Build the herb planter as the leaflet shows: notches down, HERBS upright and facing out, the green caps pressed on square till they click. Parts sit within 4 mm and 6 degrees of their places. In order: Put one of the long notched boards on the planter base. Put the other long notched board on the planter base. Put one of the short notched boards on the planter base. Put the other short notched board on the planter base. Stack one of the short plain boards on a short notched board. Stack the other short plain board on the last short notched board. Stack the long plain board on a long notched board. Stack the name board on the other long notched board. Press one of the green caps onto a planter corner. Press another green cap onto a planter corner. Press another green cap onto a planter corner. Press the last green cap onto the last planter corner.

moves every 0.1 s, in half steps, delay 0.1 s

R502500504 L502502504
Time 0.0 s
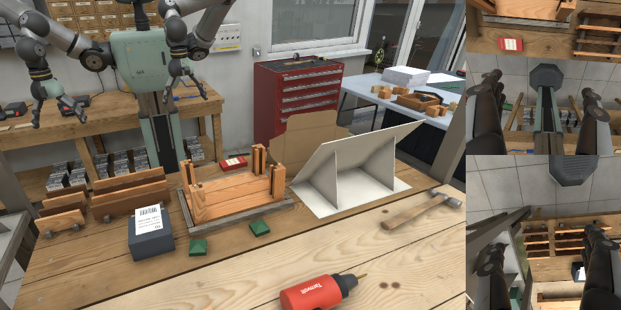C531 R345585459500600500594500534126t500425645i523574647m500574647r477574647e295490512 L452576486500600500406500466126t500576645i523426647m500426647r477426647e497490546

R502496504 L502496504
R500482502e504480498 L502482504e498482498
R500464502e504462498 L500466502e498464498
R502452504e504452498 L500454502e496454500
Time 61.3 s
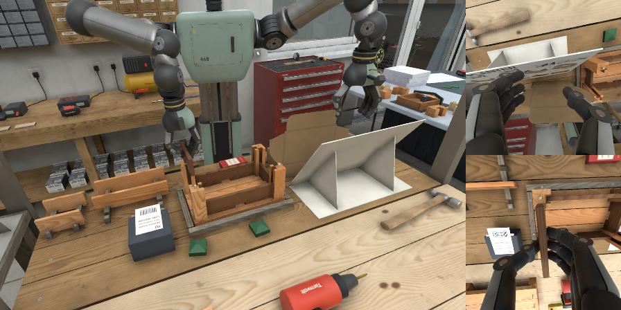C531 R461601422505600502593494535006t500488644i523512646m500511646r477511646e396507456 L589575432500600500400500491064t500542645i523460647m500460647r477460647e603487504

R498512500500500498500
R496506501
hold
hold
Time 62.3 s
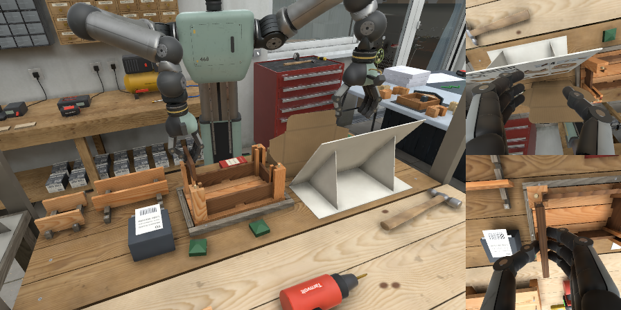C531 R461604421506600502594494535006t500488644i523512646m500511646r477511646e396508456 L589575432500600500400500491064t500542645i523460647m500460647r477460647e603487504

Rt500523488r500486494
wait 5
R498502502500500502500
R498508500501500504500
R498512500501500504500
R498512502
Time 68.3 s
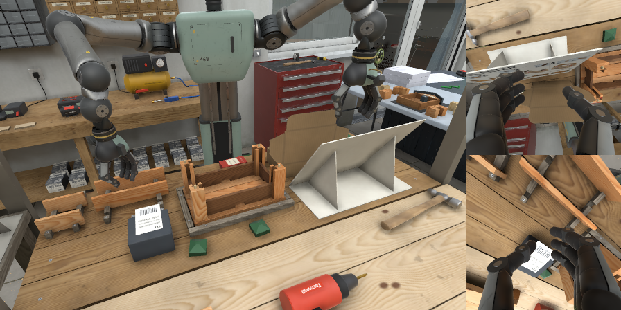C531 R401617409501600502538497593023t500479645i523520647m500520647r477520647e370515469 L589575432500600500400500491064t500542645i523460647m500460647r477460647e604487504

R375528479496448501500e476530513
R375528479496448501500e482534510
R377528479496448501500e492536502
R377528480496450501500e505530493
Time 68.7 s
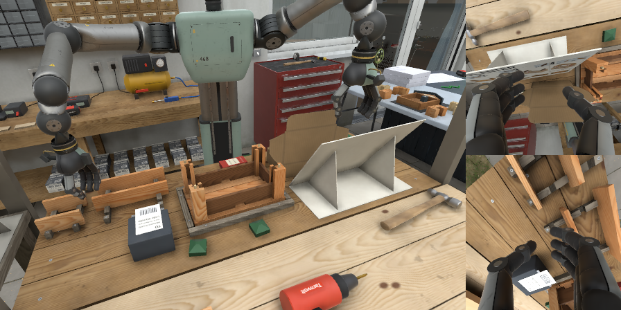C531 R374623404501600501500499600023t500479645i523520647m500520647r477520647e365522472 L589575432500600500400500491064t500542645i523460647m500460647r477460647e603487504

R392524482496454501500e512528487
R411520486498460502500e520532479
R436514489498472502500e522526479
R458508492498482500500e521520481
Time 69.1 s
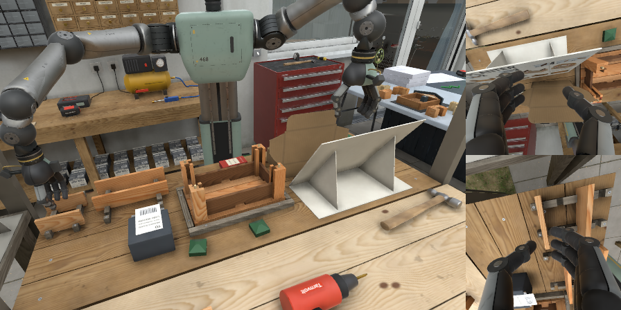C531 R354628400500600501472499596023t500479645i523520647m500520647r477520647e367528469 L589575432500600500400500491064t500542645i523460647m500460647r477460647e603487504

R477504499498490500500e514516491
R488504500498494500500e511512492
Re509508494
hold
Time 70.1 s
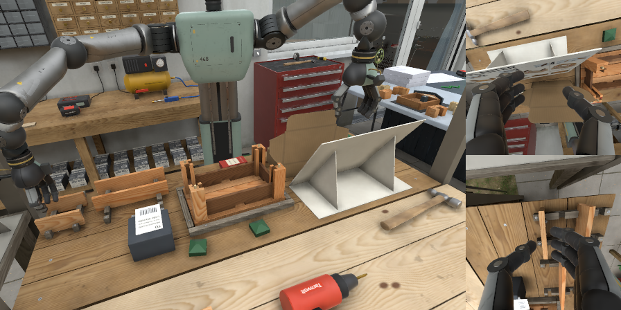C531 R350628400500600500466500594023t500479645i523520647m500520647r477520647e368530468 L589575432500600500400500491064t500542645i523460647m500460647r477460647e603487504

R503500504
hold
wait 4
R505506505
R512516508
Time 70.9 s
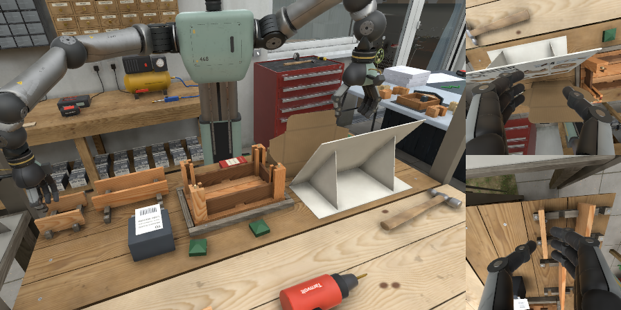C531 R351628400500600500466500594023t500479645i523520647m500520647r477520647e368530468 L589575432500600500400500491064t500542645i523460647m500460647r477460647e603487504

R520530510500500502500
R525542511
R519548510
R512544508498500500500
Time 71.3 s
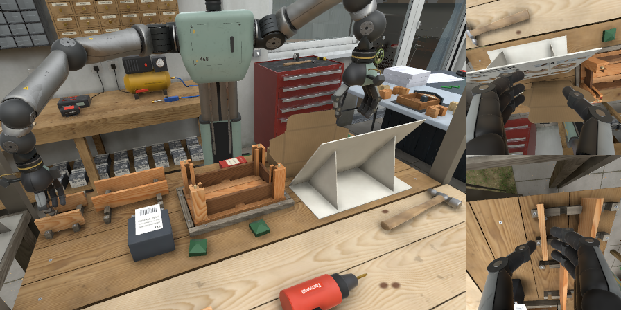C531 R355635401499600501466499594023t500479645i523520647m500520647r477520647e368533469 L589575432500600500400500491064t500542645i523460647m500460647r477460647e603487504

R505536505
R501526504t500501500i500498500m500498500r500498500
R500516502i500499500m500499500r500499500
R500510502t500506498i500496499m500496499r500497499
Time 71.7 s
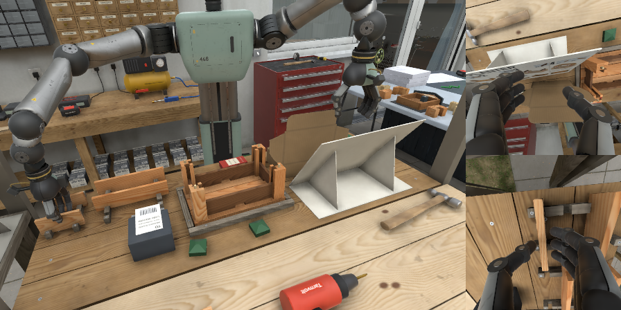C531 R356642402499600500466500594022t500480645i523519647m500519647r477519647e368537468 L589575432500600500400500491064t500542645i523460647m500460647r477460647e603487504

Rt500502500i500498500m500498500r500498500
Rt500504499i500498499m500497499r500498499
Rt500499501i500500501m500499500r500500501
Rt500502501i500496500m500496500r500497500
Rt500503501r500496501
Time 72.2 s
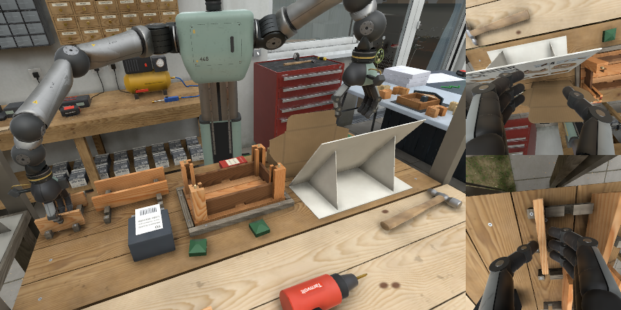C531 R356643402499600500466500594015t500483644i523516647m500516646r477517647e368537468 L589575432500600500400500491064t500542645i523460647m500460647r477460647e603487504

Ri500495500m500496501r500495500
Rt500505500i500495500m500496500r500495500
Rt500505500i500495500m500495500r500494500
Rt500501500i500499500m500499500r500499500
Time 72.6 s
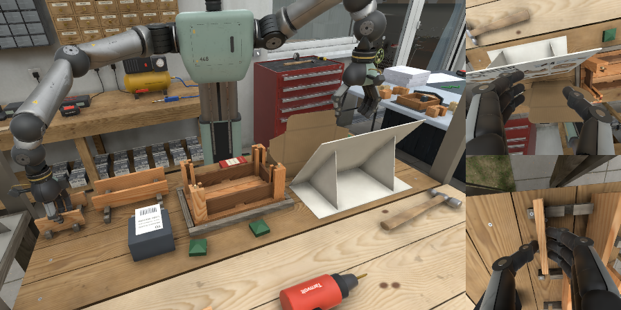C531 R356643402499600500466500594009t500485645i523512647m500512647r477512647e368537468 L589575432500600500400500491064t500542645i523460647m500460647r477460647e603487504

Rt500510496i500495498m500495498r500495498
Rt500520489i500490495m500490495r500490495
Rt500526485i500487493m500486493r500486493
Ri500487494m500487494r500487494
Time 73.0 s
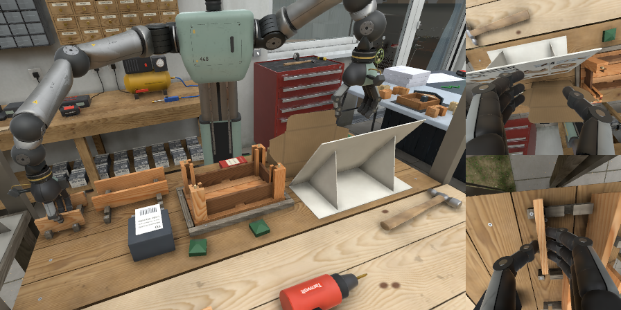C531 R356643402499600500466500594006t500487644i523511646m500511646r477511647e368537468 L589575432500600500400500491064t500542645i523460647m500460647r477460647e603487504

Rt500524487i500486494m500486494r500486494
hold
hold
R502490502505500503500
R502476502509500504500
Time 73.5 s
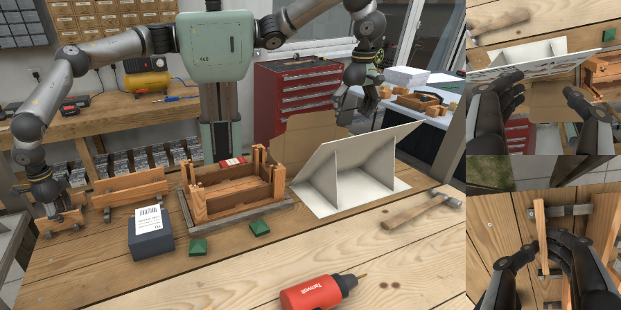C531 R355643402499600500466499594006t500487644i523511646m500511646r477511646e370537467 L589575432500600500400500491064t500542645i523460647m500460647r477460647e603487504

R504454501509500502500
R503432504
R503410505
R512402510500504500500
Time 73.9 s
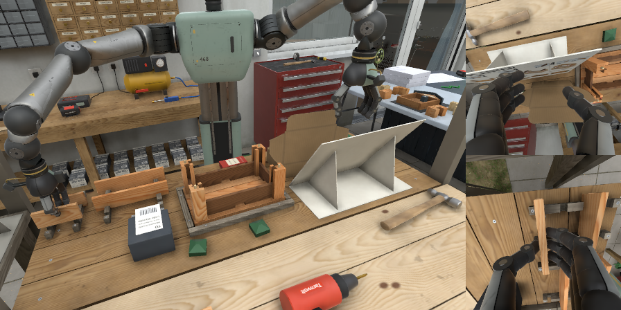C531 R356631401497600505466494594006t500487644i523511646m500511646r477511646e370529467 L589575432500600500400500491064t500542645i523460647m500460647r477460647e603487504

R546416517502512500500
R580440522502520500500
R599460526502526500500e494468509
R606470527502528500500e501468504
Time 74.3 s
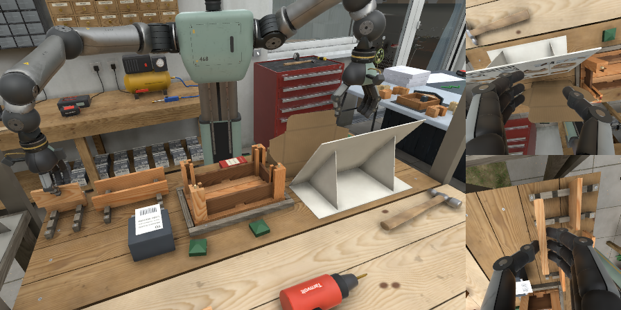C531 R368615404498600505477495597006t500487644i523511646m500511646r477511646e365520472 L589575432500600500400500491064t500542645i523460647m500460647r477460647e603487504

R608472527502528500500e510466498
R606472527502528500500e515472493
R606472529502528500500e520468490
R606474529502528498500e527468484
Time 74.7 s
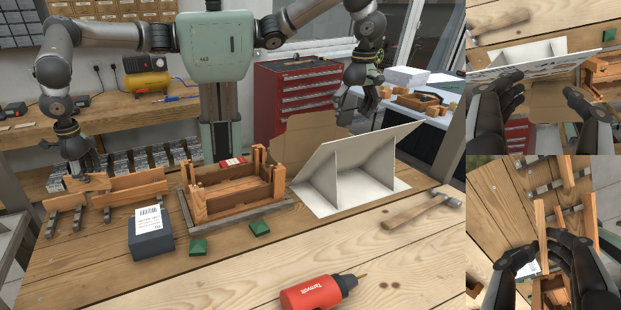C531 R391609410499600506498494600006t500487644i523511646m500511646r477511646e367513471 L589575432500600500400500491064t500542645i523460647m500460647r477460647e603487504

R606474527500528498500e531466483
R606474527500528500500e535472481
R606474527502528500500e538478478
R606476527502528498500e546472476
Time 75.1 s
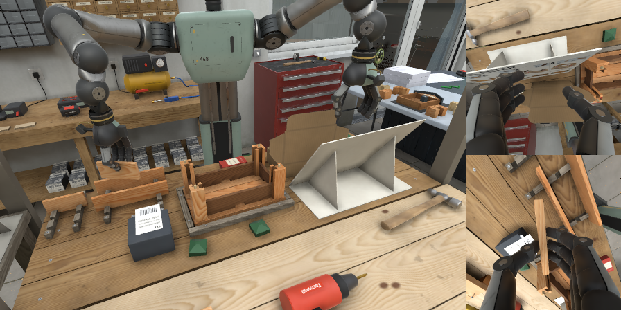C531 R414603416500600505518495598006t500487644i523511646m500511646r477511646e373507468 L589575432500600500400500491064t500542645i523460647m500460647r477460647e603487504

R608480529500528498500e550472475
R610484530500530500500
R615492531502532500500e563492467
R619496531502532500500e573484468
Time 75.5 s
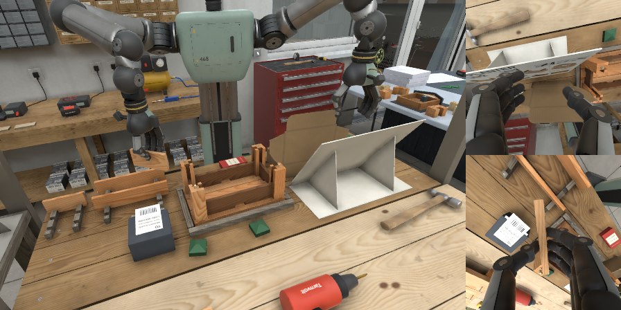C531 R438599422502600505540494592006t500488644i523511646m500511646r477511646e385503462 L589575432500600500400500491064t500542645i523460647m500460647r477460647e603487504

R621498530500532498500e577488470
R619500531500532498500e577500470
R619502531500532500500e583510468
R617502531500532500500e586510474
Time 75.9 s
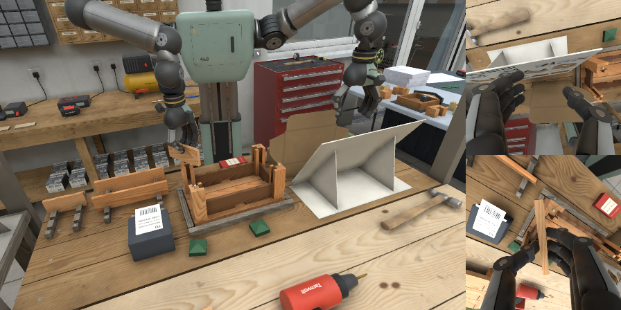C531 R464598428503600505560494580006t500488644i523511646m500511646r477511646e402502456 L589575432500600500400500491064t500542645i523460647m500460647r477460647e603487504

R619502531500532498500e592510479
R619502531500532498500e597508484
R619500532500532498500e602504491
R619500532500532498500e607492502
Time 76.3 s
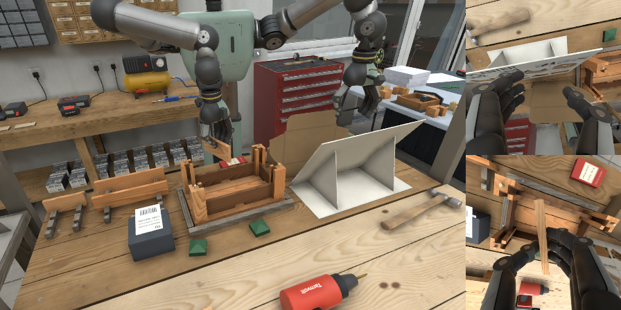C531 R491598434504600504578494563006t500488644i523511646m500511646r477511646e423504452 L589575432500600500400500491064t500542645i523460647m500460647r477460647e603487504

R617500531500532498500e608498508
R614500529500530500500
R604504529500528500500
R586506523500524498500
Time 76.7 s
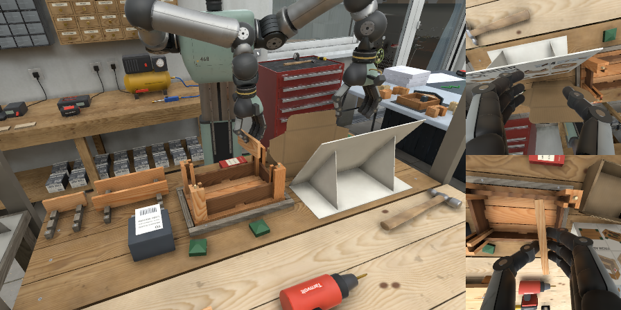C531 R516598440505600503590494543006t500488644i523511646m500511646r477511646e446505455 L589575432500600500400500491064t500542645i523460647m500460647r477460647e603487504

R554516515500516498500
R524526509
R505522503498502498500
R498514502
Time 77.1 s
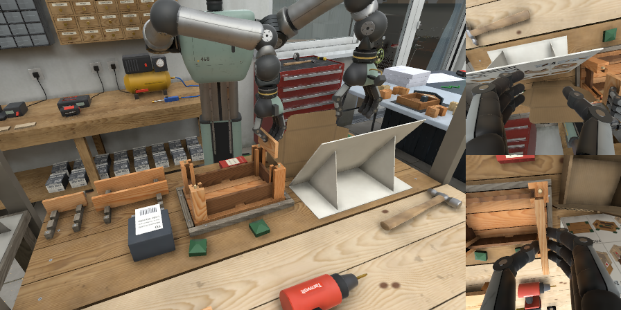C531 R527602443505600503594494534006t500488644i523511646m500511646r477511646e453510456 L589575432500600500400500491064t500542645i523460647m500460647r477460647e603487504

hold
hold
hold
hold
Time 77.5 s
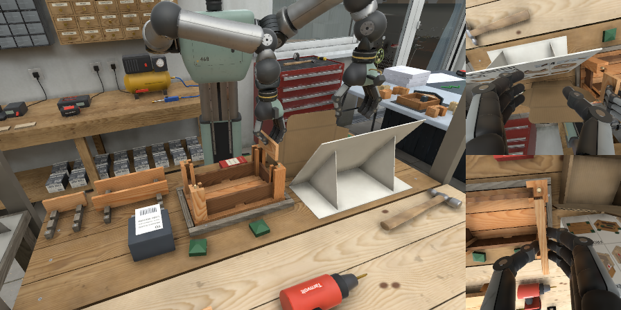C531 R527603443506600502594494534006t500488644i523511646m500511646r477511646e453510456 L589575432500600500400500491064t500542645i523460647m500460647r477460647e603487504

hold
R494502501
R492502502
R494500501
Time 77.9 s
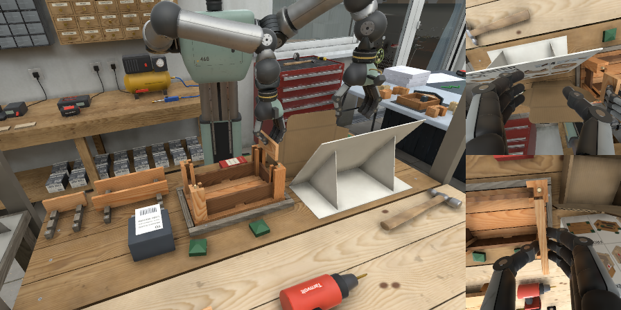C531 R527603443506600502594494534006t500488644i523511646m500511646r477511646e453510456 L589575432500600500400500491064t500542645i523460647m500460647r477460647e603487504

hold
hold
hold
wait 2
R498504502
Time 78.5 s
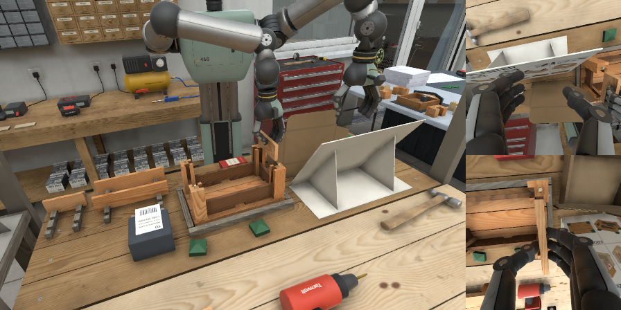C531 R527603443506600502594494534006t500488644i523511646m500511646r477511646e453510456 L589575432500600500400500491064t500542645i523460647m500460647r477460647e603487504

R499508504
R501510504500500502500
R498512502
R498512502
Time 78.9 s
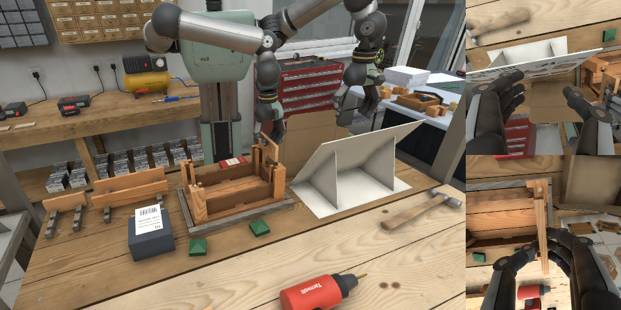C531 R527605443505600502594495534006t500488644i523511646m500511646r477511646e454511456 L589575432500600500400500491064t500542645i523460647m500460647r477460647e603487504

R496512503
R496512503
R496512503
R498512502
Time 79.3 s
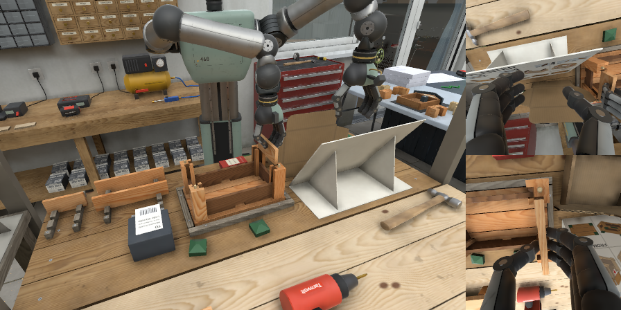C531 R527608443505600502594495534006t500488644i523511646m500511646r477511646e454513456 L589575432500600500400500491064t500542645i523460647m500460647r477460647e603487504

R498512502t500523488r500485493
R498512502
R496512503
R496510503
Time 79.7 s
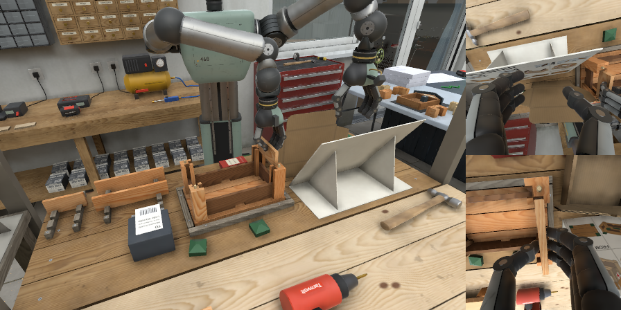C531 R527610443505600502594495534006t500487644i523511646m500511646r477511646e455514456 L589575432500600500400500491064t500542645i523460647m500460647r477460647e603487504

hold
hold
hold
R496510503
R496522501
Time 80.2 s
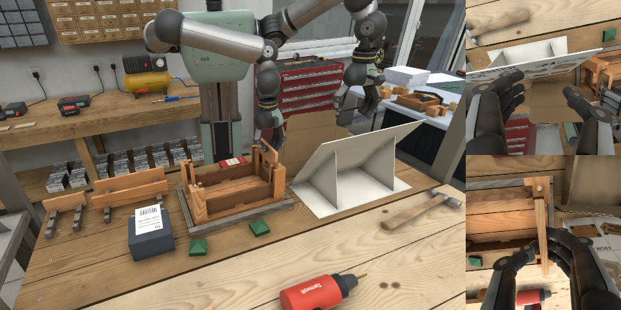C531 R527611443505600502594495534006t500487644i523511646m500511646r477511646e455515455 L589575432500600500400500491064t500542645i523460647m500460647r477460647e603487504

R498536500e508516500
R498546500e508518500
R496542503e506522499
R498532502500500498500
